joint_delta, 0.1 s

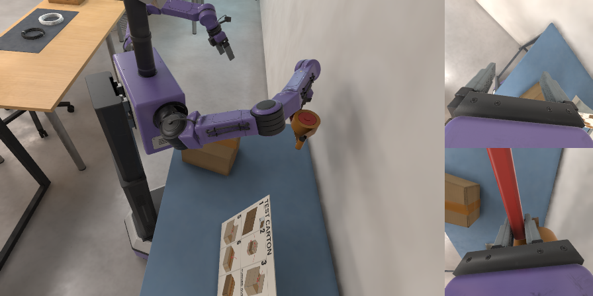R joints 116 35 65 75 80 104 -70, 592 -219 309, 0 0 -100, 95 -31 0, 26. L joints 147 66 49 122 81 76 33, 493 227 364, 42 -20 -88, 0 -97 23, 94. Torso joints 795. Base. Camera -107 -830 1054, 33 56 -76, 89 -45 6

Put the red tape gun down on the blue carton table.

R426501499486498426524474 L500501500501500501500500 B500500500
